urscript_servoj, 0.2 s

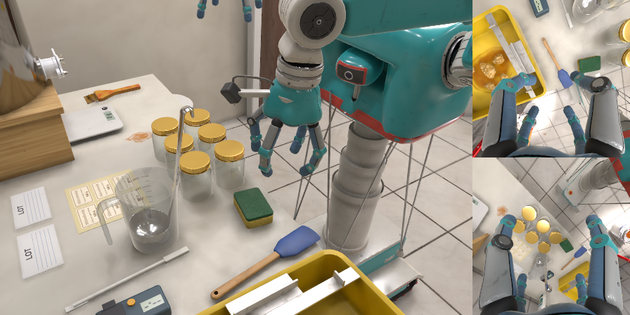R joints 138 45 -96 77 135 -97 -32, 437 -93 397, 0 0 -100, 0 100 0, 126, tips 0 -73 123, 72 0 123, 0 72 123, -72 0 123. L joints 129 58 -122 71 -48 79 -43, 568 297 287, 9 -4 -100, 39 -92 7, 72, tips 0 46 124, 39 0 124, 0 -39 124, -39 0 124. Torso joints 324. Camera 861 669 633, -40 -70 -59, -87 50 -1
servoj([2.4044, 0.7788, -1.6737, 1.3407, 2.3574, -1.7008, -0.5553]) # right
rq_move(0) # right
set_thumb([0.000, -0.073, 0.123]) # right
set_index([0.072, 0.000, 0.123]) # right
set_middle([0.000, 0.072, 0.123]) # right
set_ring([-0.072, 0.000, 0.123]) # right
servoj([2.2584, 1.0073, -2.1286, 1.2428, -0.8354, 1.3761, -0.7431]) # left
rq_move(110) # left
set_thumb([0.000, 0.046, 0.124]) # left
set_index([0.039, 0.000, 0.124]) # left
set_middle([0.000, -0.039, 0.124]) # left
set_ring([-0.039, 0.000, 0.124]) # left
set_torso([0.324])

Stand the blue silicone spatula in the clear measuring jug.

servoj([2.2041, 0.9665, -2.1410, 1.2469, -0.8545, 1.2747, -0.6213]) # left
rq_move(134) # left
set_thumb([0.000, 0.037, 0.124]) # left
set_index([0.035, 0.000, 0.124]) # left
set_middle([0.000, -0.035, 0.124]) # left
set_ring([-0.035, 0.000, 0.124]) # left
